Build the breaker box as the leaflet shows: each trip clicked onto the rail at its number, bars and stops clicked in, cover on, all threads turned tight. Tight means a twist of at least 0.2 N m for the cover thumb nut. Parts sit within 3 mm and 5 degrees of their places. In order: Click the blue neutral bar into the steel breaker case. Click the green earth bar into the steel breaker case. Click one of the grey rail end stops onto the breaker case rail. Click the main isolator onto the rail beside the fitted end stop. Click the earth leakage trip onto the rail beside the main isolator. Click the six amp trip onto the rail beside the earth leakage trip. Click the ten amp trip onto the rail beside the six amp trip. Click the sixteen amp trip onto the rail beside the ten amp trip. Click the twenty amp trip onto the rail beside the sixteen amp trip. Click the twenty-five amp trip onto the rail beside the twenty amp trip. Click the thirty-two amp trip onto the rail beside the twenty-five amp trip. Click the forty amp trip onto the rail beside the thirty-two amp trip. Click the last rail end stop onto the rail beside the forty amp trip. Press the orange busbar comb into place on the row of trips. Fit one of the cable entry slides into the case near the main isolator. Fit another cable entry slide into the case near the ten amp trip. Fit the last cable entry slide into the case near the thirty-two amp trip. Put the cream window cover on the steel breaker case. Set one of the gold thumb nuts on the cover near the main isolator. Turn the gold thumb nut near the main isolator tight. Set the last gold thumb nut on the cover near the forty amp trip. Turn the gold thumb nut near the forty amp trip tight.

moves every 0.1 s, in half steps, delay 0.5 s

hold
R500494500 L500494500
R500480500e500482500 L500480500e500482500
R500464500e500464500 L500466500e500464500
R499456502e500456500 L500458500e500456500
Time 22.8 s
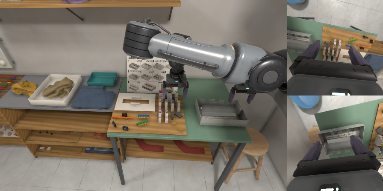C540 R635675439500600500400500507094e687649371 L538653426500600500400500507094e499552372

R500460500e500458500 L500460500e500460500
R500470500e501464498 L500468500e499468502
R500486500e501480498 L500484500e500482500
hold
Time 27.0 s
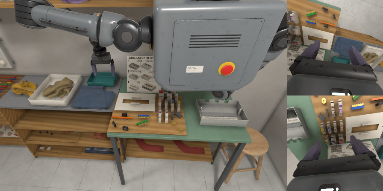C540 R533664486500600500400500501094e596637423 L437642467500600500400500501094e405541410

B522550504
B521545504
B518540504
B516535503
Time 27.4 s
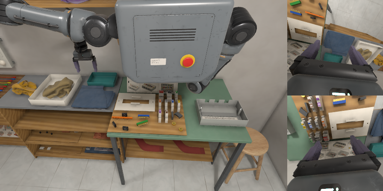C540 R505664498500600500400500500094e569637436 L409642478500600500400500499094e377541421

B513530502
B511525502
B509520502
B506514501
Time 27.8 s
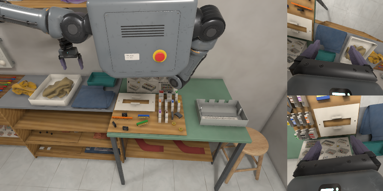C540 R482664507500600500400500498094e546637446 L387642486500600500400500498094e355541429

B503508501
hold
hold
hold
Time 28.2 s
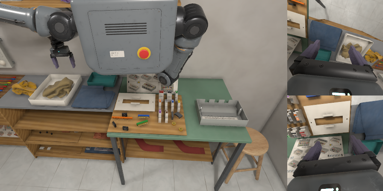C540 R469664512500600500400500498094e532637452 L373642490500600500400500497094e341541433

hold
hold
hold
R497496507507492499500
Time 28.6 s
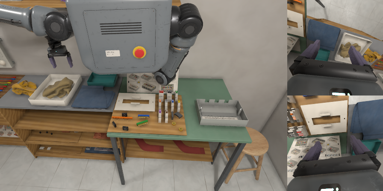C540 R466664513500600500400500497094e527637454 L370642491500600500400500497094e337541434

R490486522517476497500
R483476536529456494500
R471464546542438491500
R458454546550420488500
R444448540557402483500
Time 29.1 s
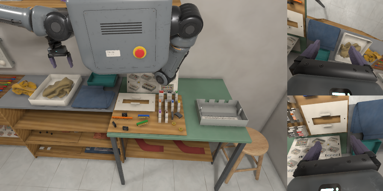C540 R466664513500600501400500497094e528637454 L370642491500600500400500497094e337541434

R431450520561386474500
R424462493561372465500
R429484459559362455500
R449516425554358448500
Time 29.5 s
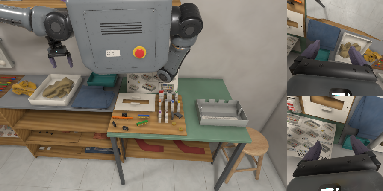C540 R461658522500596526409511460094e531636460 L370642491500600500400500497094e337541434

R484550399544358439500e566446562
R527582382535358435500e566440556
R575604379524364432500e568438548
R624612384512374428500e564438537
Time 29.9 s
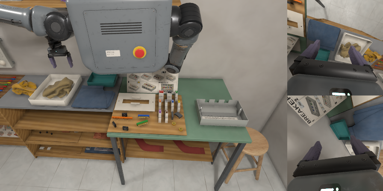C540 R445649523479578559477555420094e541630473 L370642491500600500400500497094e337541434

R660604397502388430500e558438532
R683588414494402433500e553440528
R686564431488418441500e545446517
R670540446485434448500e537450515
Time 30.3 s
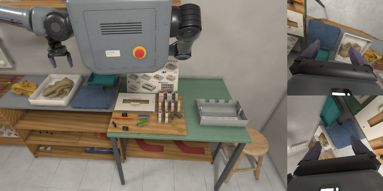C540 R446662501455576546574561472094e555617488 L370642491500600500400500497094e337541434

R644524458485450457500e525462512
R607510471486466469500e516472508
R565504484490480480500e508484506
R529500496e500492504
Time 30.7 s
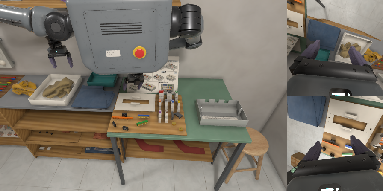C540 R481682480473595516588517544094e569604495 L370642491500600500400500497094e337541434

hold
R500500500
hold
hold
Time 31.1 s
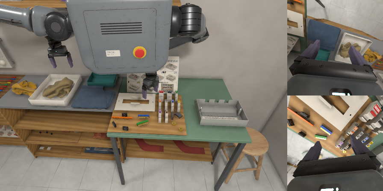C540 R509686472498600501571501571094e576595497 L371642491500600500400500497094e337541434

R495506496496518498500
R494514490494542495500e477500511
R492520485490560493500e475502510
R490522484487572494500e488516497
R490524480485578495500e503526484
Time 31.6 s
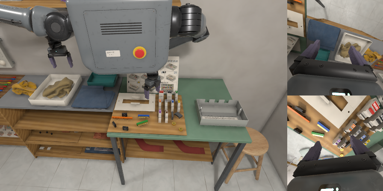C540 R511687472500600500570500572094e576594497 L370642491500600500400500497094e337541434

R488524479484580497500
R484524482485580499500
R484526482486578502500
R484524482485578504500e546532451
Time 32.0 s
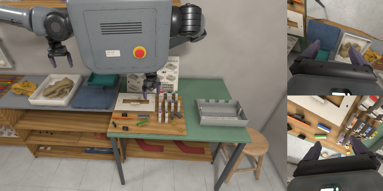C540 R510689470502600495587500550094e573595499 L370642491500600500400500497094e337541434

R484524483486580507500
R483524485487580509500
R482524487490578511500
R481524489491578514500
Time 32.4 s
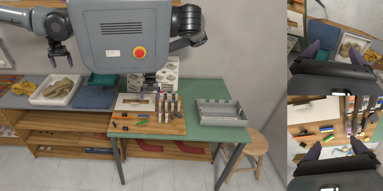C540 R507695466498598483600500492094e576601494 L370642491500600500400500497094e337541434

R481522489493580514500
R483522490495580515500
R482522491497578516500e539514423
R484524492500578518500e528516423
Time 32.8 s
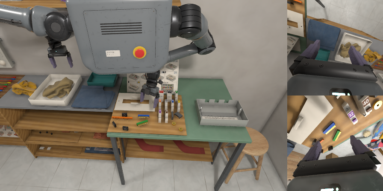C540 R503700462482596478577500436094e586607482 L370642491500600500400500497094e337541434

R485522495503580517500e516524419
R487522494506580516500e501534419
R488522497508580515500e483544419
R491522496511580514500e463554416
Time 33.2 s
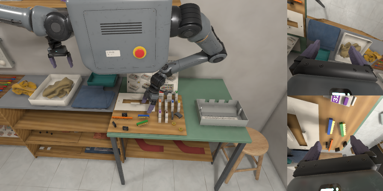C540 R499705460462592490527500404094e597611466 L370642491500600500400500497094e337541434

R492522494512580512500e442560413
R494522493513580510500e421564409
R496522494515580510500e402564409
R497522492517580506500
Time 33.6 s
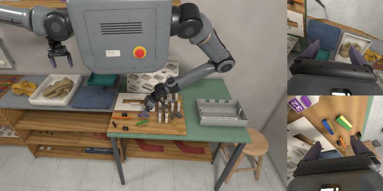C540 R496710459453587517467500406094e600617449 L370642491500600500400500497094e337541434

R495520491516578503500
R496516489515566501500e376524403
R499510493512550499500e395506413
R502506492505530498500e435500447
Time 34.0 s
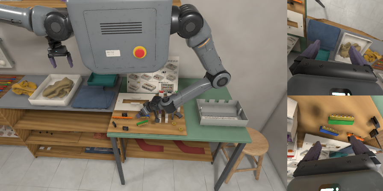C540 R495716458465580548419500441094e589629431 L370642491500600500400500497094e337541434

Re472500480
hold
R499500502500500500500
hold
